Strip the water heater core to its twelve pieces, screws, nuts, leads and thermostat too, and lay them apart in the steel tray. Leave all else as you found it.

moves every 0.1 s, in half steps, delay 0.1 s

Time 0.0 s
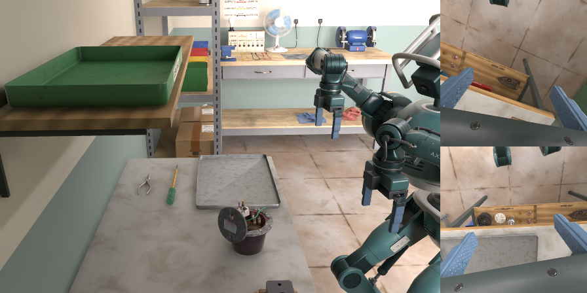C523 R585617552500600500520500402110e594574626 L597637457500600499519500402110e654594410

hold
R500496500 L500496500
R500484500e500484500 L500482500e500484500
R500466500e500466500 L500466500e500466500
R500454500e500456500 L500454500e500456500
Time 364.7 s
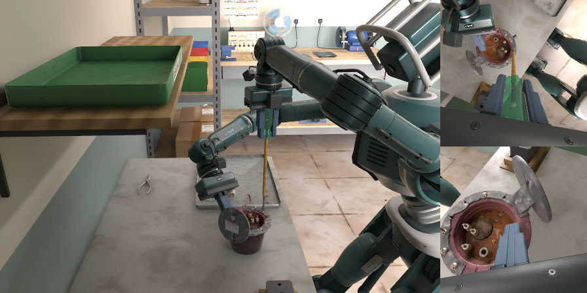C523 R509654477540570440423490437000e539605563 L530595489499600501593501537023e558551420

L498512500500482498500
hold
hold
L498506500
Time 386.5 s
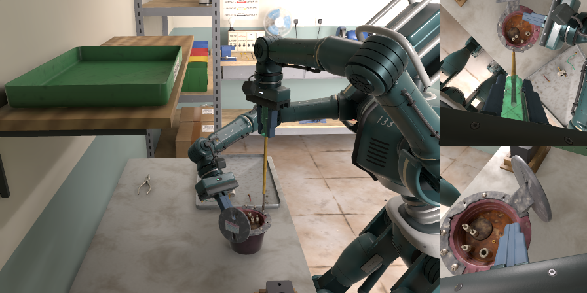C523 R509654477540570440423490437000e539605563 L530595490499600501447499585023e569537426

L500496498500602502500
L498500499500602500500
L500502498500602500500
L500500498500602500500e483522490
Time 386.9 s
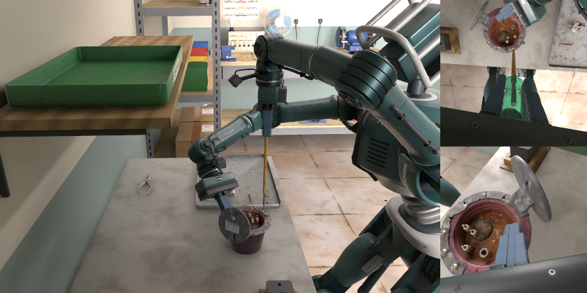C523 R509654477540570440423490437000e539606563 L530594490500600500523500597023e564543423

L498500499500602502500
L498500499502602501500
L498502499502604500500
L498502499500604500500e485522498
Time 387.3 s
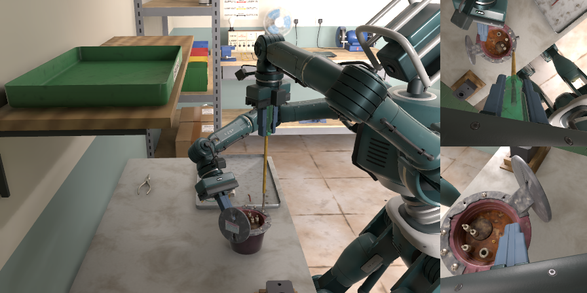C523 R509654477540570440423490437000e539605563 L530594489499600501585500553023e560548421

L498500499500602500500
L498500500500602500500
L498500499500602500500
L498502500500602502500e488520501
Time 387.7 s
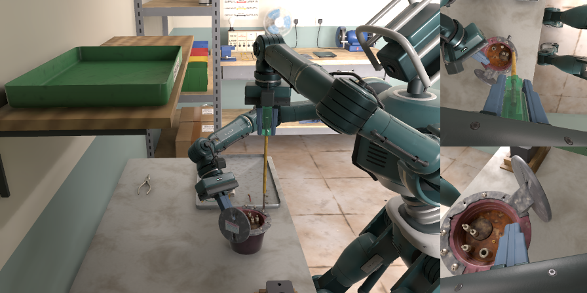C523 R509654477540570440423490437000e539605563 L529594489500600500597500477023e557554421

L496502501500602502500
L498502500500596500500
L498502500500560500500
hold
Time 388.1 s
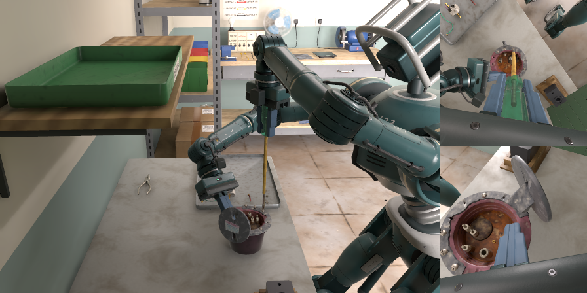C523 R509654477540570440423490437000e539605563 L529594489500600500558501419023e554559421

hold
L498500500500500500500
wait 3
L498502500
L498504500
L498506500
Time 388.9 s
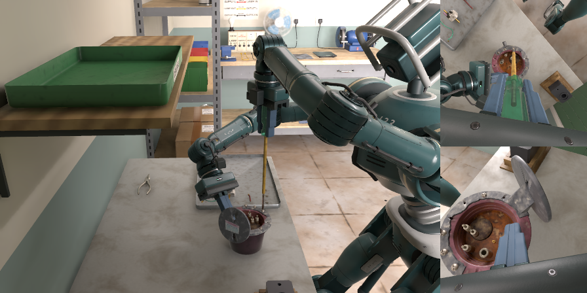C523 R509654477540570440423490437000e539605563 L529594489499600500555501416023e553559421

L500510500
L500512500
L498512500500488498500
L498512500500476498500
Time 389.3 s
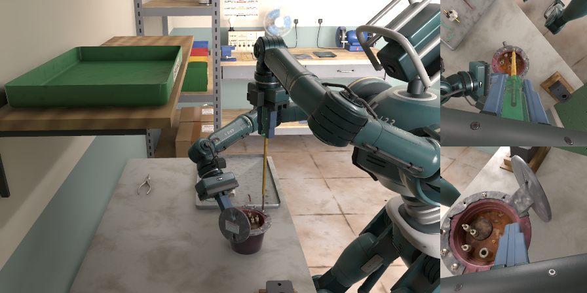C523 R509654477540570440423490437000e539605563 L529595490499600500556501417023e553560421

L498512500500470498500
L498512499500472498500
L498512499500482498500
hold
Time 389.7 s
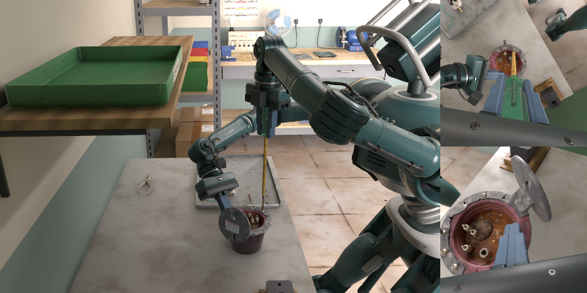C523 R509654477540570440423490437000e539606563 L529595490499600500570501429023e554559421

hold
L500512500500452498500e507488496
L500514498500404498500e513478495
L500514500501388498500e513480495
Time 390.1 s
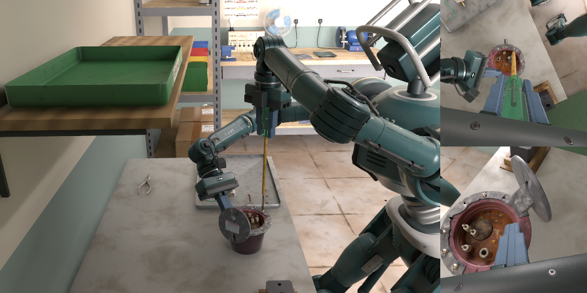C523 R509654477540570440423490437000e539605563 L529595490499600500587501450023e556556421

L500516500501386498500e512480499
L500516502500384498500e515478500
L500516502499384496500e515478502
L499516502501384496500
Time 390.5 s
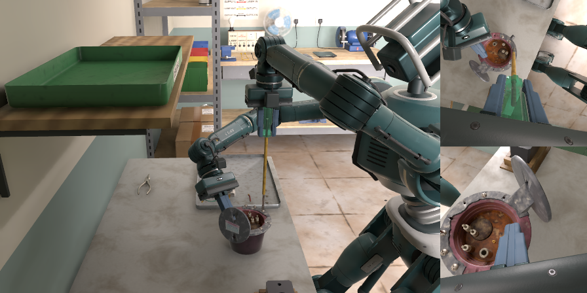C523 R509654477540570440423490437000e539605563 L530595490498600500597501522023e558551421

L499516502501384498500
L499516502501386498500
L499516502501386498500
L499516502501384498500e521472511
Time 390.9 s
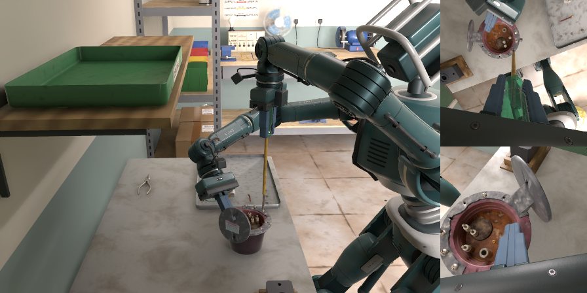C523 R509654477540570440423490437000e539605563 L530595490499600500547500588023e562546422

L497516503501384498500e522470515
L497516503501384498500e520474516
L497516503501384498500e521476517
L497516503501384498500e523474519
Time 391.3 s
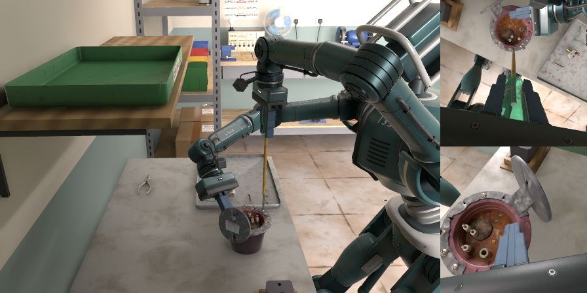C523 R509654477540570440423490437000e539605563 L530595490499600500453499588023e569538426

L496516501501392498500
L496516501501434498500
L498516500501474498500
hold
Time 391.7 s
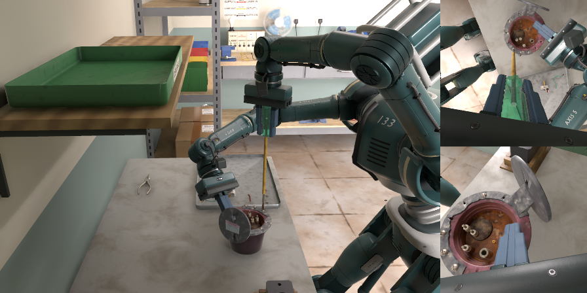C523 R509654477540570440423490437000e539605563 L529595490499600500412499547023e572534429

hold
hold
L498506500500544500500
L498498500500590500500
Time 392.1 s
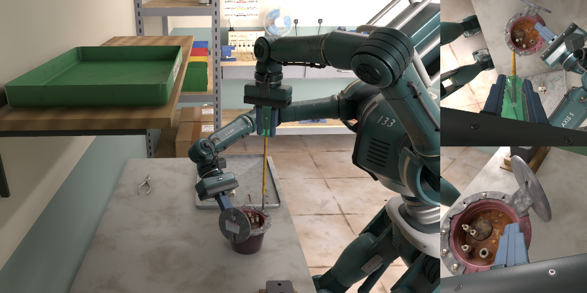C523 R509654477540570440423490437000e539605563 L529595490499600500410499544023e572534429

L500494500502604500500
L500494500502602500500
L500498498500602500500e481522488
L500500498500604500500
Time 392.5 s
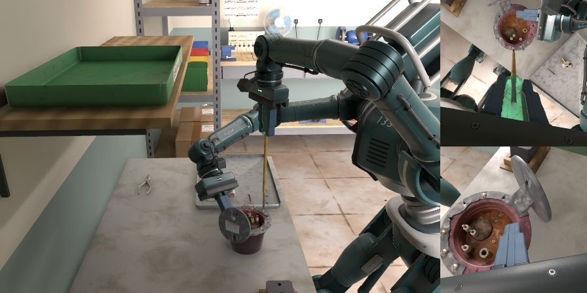C523 R509654477540570440423490437000e539605563 L530594490500600501462499593023e567540425

L500500498500604502500
L500502498500602502500
L500500498500602500500
L498500500500602500500e483522496
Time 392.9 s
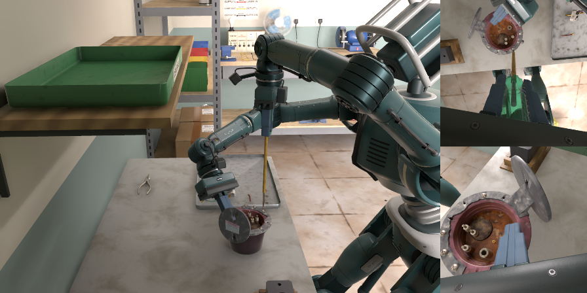C523 R509654477540570440423490437000e539605563 L530594490499600500539500592023e563545422

L498500500500602500500
L498502499500602500500
L497502497502602500500
L498500499502604500500e487522497
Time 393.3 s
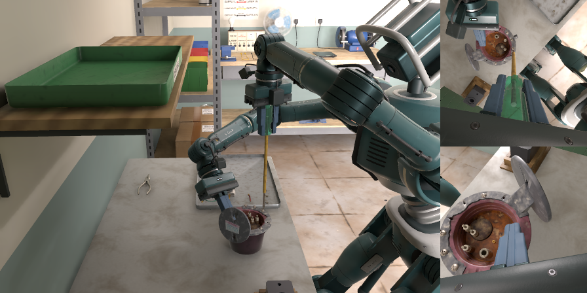C523 R509654477540570440423490437000e539605563 L530594490499600500593501537023e558551421

L498500500500604500500
L498500500500602502500
L496502501500602502500
L498502499500596500500
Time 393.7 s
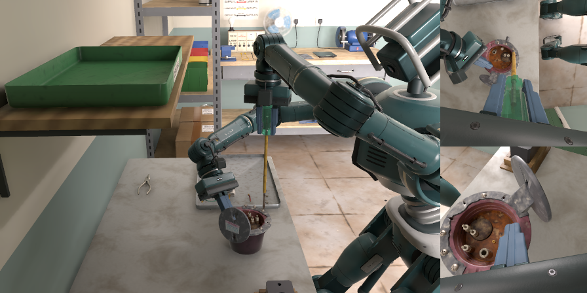C523 R509654477540570440423490437000e539605563 L529594490499600501588501452023e554558421

L498502500500560500500
L498502500500520500500
hold
hold
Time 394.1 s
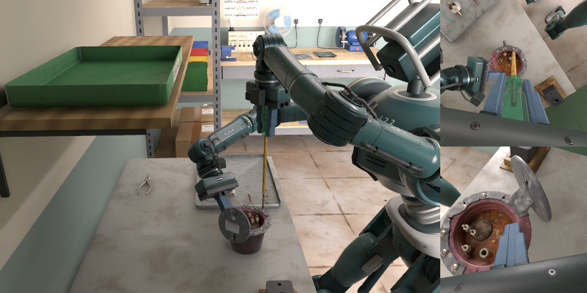C523 R509654477540570440423490437000e539605563 L529594490499600500564501424023e553560421

L498502500
hold
L498504500
L498506500e502496500
L498508500
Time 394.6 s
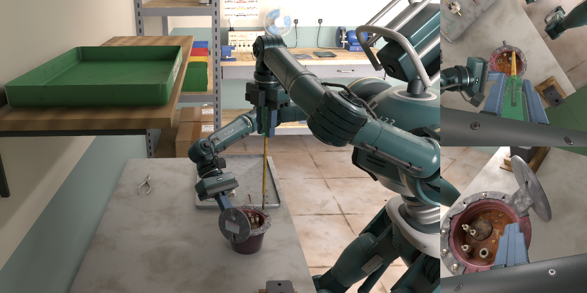C523 R509654477540570440423490437000e539605563 L529595490500600500565501424023e553560421

L498510500500498500500
L498512500500488500500
L498512500500476500500
L498512499500472500500
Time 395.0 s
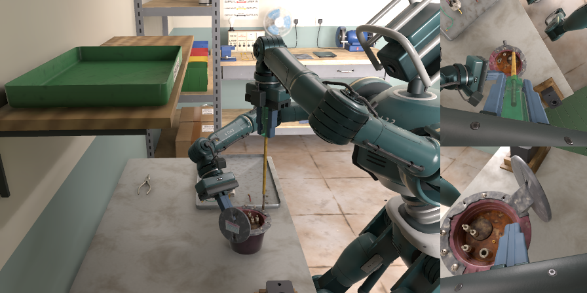C523 R509654477540570440423490437000e539605563 L529595490499600500571501430023e554559421

L498512499500472498500
L498512499500482498500
L498512500
hold
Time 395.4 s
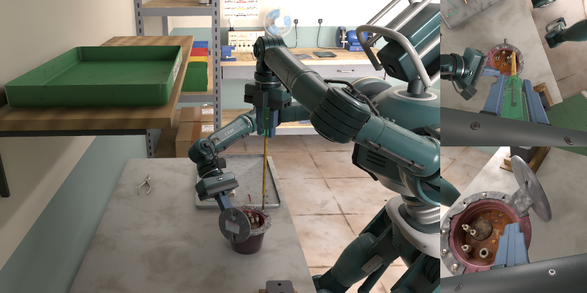C523 R509654477540570440423490437000e539605563 L529595490499600500580501439023e554558421

hold
L498504500500514500500
L496496501500528500500
L496496499500530500500
L498496499500524500500
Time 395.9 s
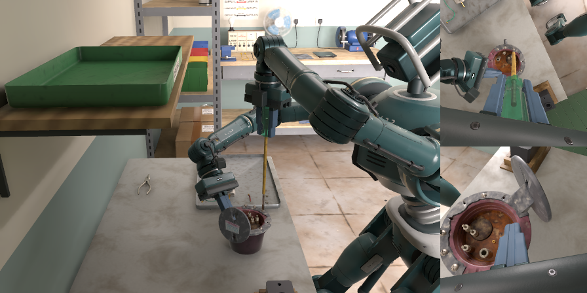C523 R509654477540570440423490437000e539605563 L529594490499600500571501429023e554559421

L498498500500514500500
hold
hold
L500500500
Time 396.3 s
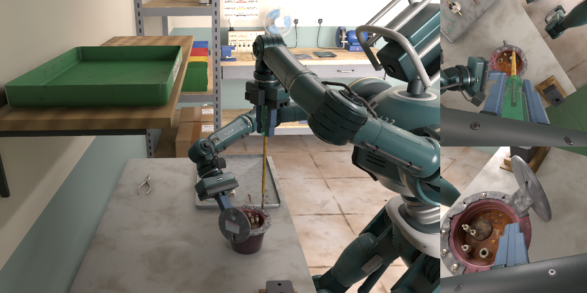C523 R509654477540570440423490437000e539605563 L529594490499600500564501423023e553559421

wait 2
L498502500
L498504500
L500506500
L500510500
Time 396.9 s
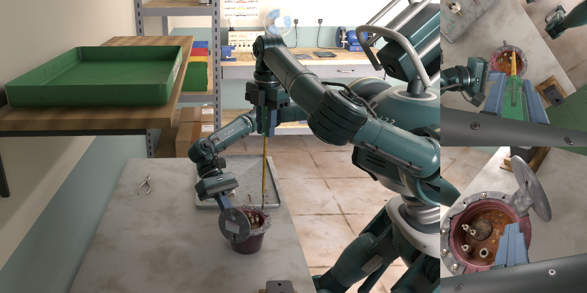C523 R509654477540570440423490437000e539605563 L529595490499600500564501423023e553559421

L498512500500498500500
L498512500500488498500
L498512500500476498500
L498512500500470498500
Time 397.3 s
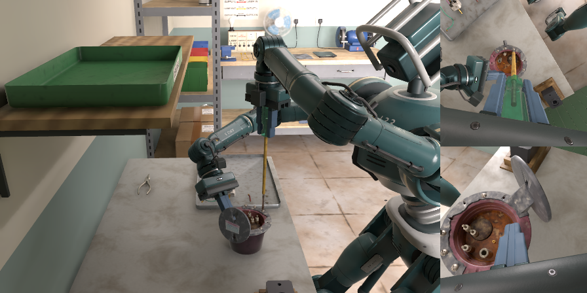C523 R509654477540570440423490437000e539605563 L529595490499600500569501428023e553559421

L498512499501472498500
L498512499501482498500
hold
hold
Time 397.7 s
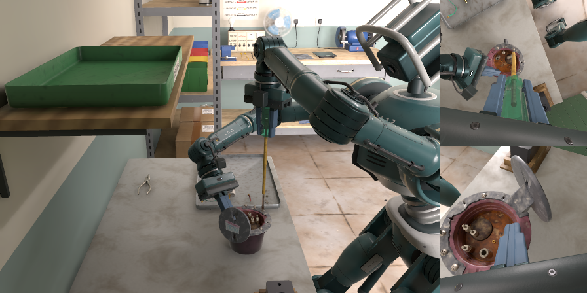C523 R509654477540570440423490437000e539605563 L529595490499600500580501440023e554558421

L498512500500454498500e506490499
L498514500500410498500e512480497
L500514500500396498500e512480497
L500516500500394498500e512482497
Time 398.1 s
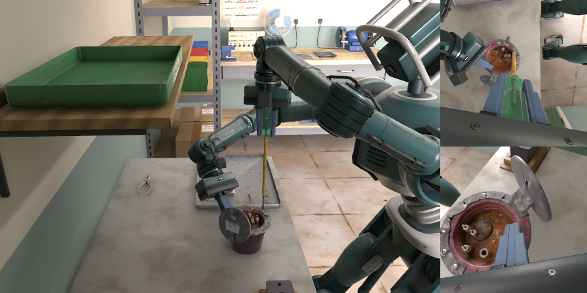C523 R509654477540570440423490437000e539605563 L529595490499600500598501478023e555556421

L498516500500392498500e514482499
L498516500501392498500e515480500
L498516500501392498500
L499516502500392498500
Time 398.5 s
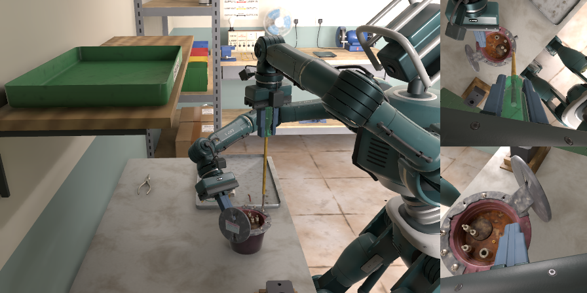C523 R509654477540570440423490437000e539606563 L530595490499600500584501555023e559550421

L499516502499392496500
L499516502501392498500
L499516502501394498500e518474508
L499516502501394496500
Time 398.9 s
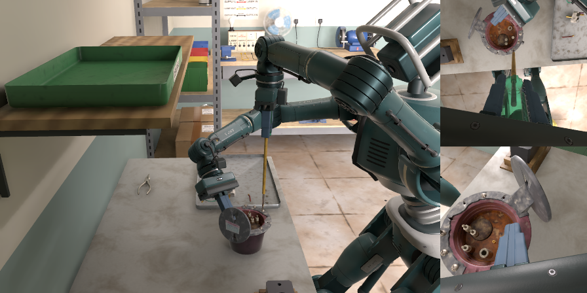C523 R509654477540570440423490437000e539605563 L530595490498600500509500600023e564543423

L499516502501392496500
L499516502501392498500
L499516502501394498500
L497516503501400496500
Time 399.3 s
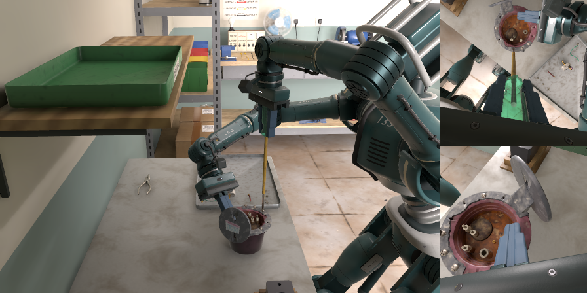C523 R509654477540570440423490437000e539605563 L530595490498600500443499582023e567539425

L497516503501436498500
L499516502501476498500
L498516500
hold
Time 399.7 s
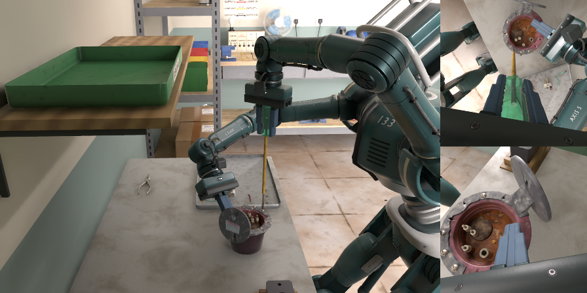C523 R509654477540570440423490437000e539605563 L530595490499600500417499555023e570536428

L498514500501506498500
L500506500501544498500e492510494
L500496500501584498500
L500494500502600500500
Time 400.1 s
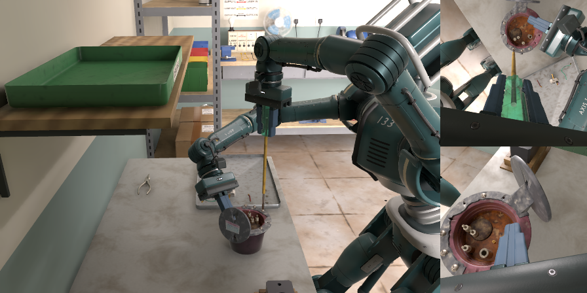C523 R509654477540570440423490437000e539606563 L530594490500600500439500579023e569538426

L498496499502604501500
L500498498500604500500
L500500498500602500500e482522492
L498500499500602502500
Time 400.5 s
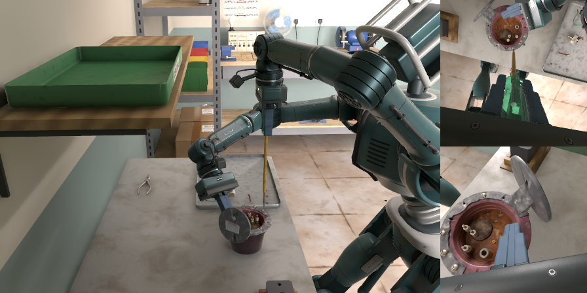C523 R509654477540570440423490437000e539606563 L530594490500600500504500600023e564543424

L500500498500602502500
L498500499500602500500
L498502499500602500500
L498502499500602500500e484522496
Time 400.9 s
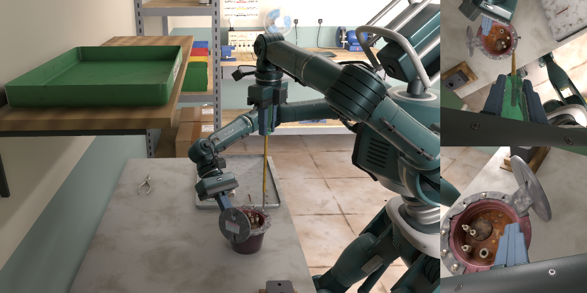C523 R509654477540570440423490437000e539606563 L530594490499600500573500568023e560548422

L498502500500602500500
L498500500500604500500
L498500500502604500500
L498500499502602500500e489518499
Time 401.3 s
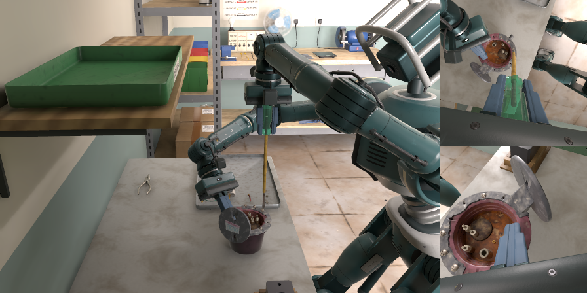C523 R509654477540570440423490437000e539605563 L529594490500600500600500496023e557554421

L496502499500602502500
L498502500500604502500e490516502
L498502500500596500500e499502502
L498502500500558500500
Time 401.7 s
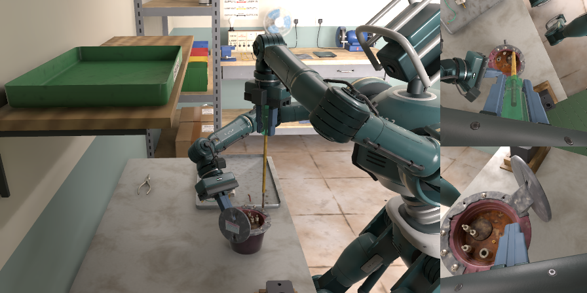C523 R509654477540570440423490437000e539605563 L529594490500600500562501421023e554558421

L498502500500520500500
hold
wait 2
L498502500
L498504500
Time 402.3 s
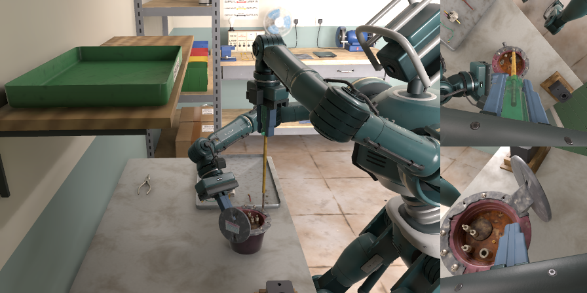C523 R509654477540570440423490437000e539605563 L529594490500600500555501416023e554558421

L498506500
L498508500
L498510500500498500500
L498512500500488500500
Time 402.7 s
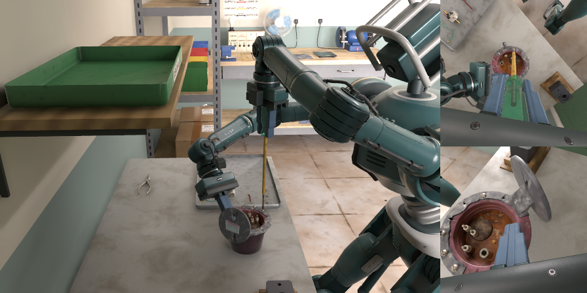C523 R509654477540570440423490437000e539605563 L529595490500600500555501416023e554558421

L498512499500476500500
L498512499500470500500
L496512499500472500500
L496512501500482498500
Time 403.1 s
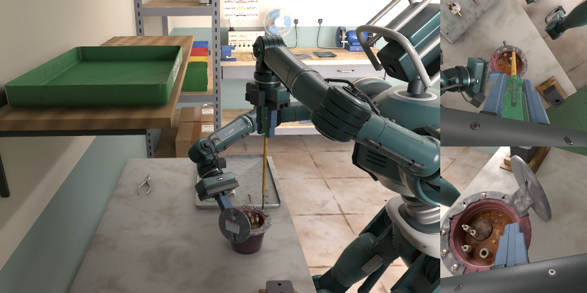C523 R509654477540570440423490437000e539605563 L529595490499600501566501425023e555557421

hold
hold
hold
L500512498500450500500e507488496
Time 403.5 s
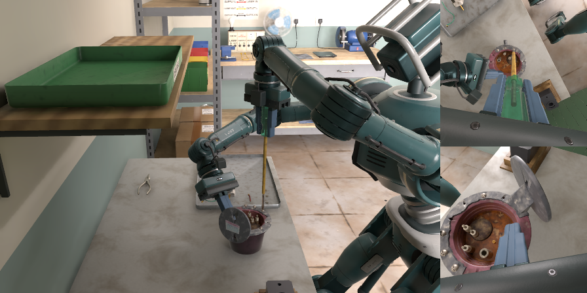C523 R509654477540570440423490437000e539606563 L529595490499600500572501430023e555557421

L500514498500400498500e515476494
L500514500500384498500
L500516500500382498500
L500516500500382498500
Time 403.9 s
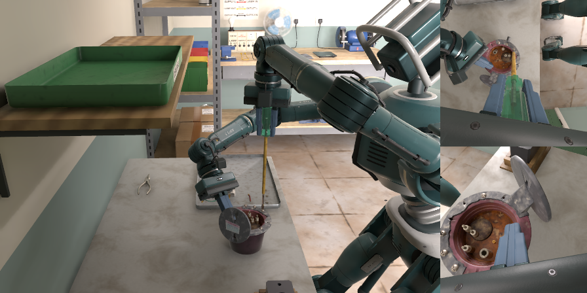C523 R509654477540570440423490437000e539605563 L529595490499600500598501481023e557552421

L498516500499382496500e517474504
L499516502499380496500e520472507
L500516502500380498500e518474508
L500516502500382498500e519476510
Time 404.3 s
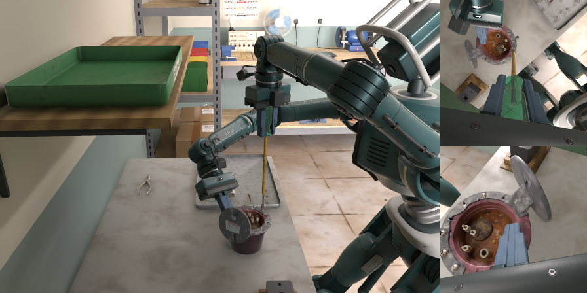C523 R509654477540570440423490437000e539605563 L530595490499600500569501572023e563545423

L499516502501382496500e519476512
L497516503501380496500e522474515
L497516503501380496500
L499516502501380498500
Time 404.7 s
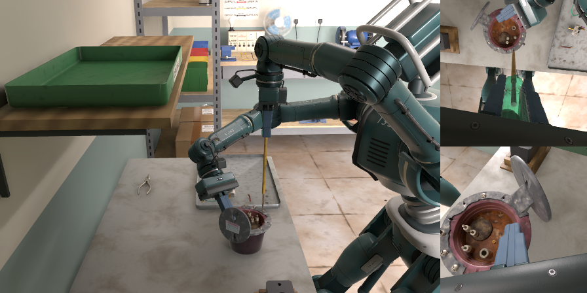C523 R509654477540570440423490437000e539605563 L530595490499600500499500600023e567540425

L499516502501382498500
L497516503501382498500
L497516503501388498500
L496516501501430498500e517484516
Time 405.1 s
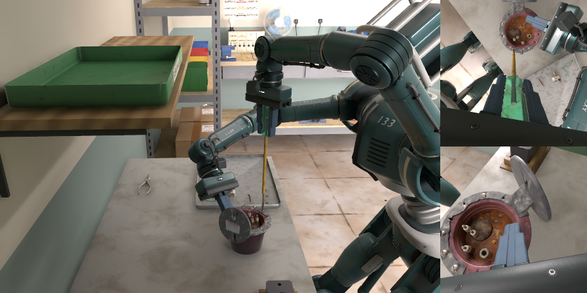C523 R509654477540570440423490437000e539605563 L530594490499600500422499563023e573534429

L496516501501474498500
hold
hold
L500506500502544500500
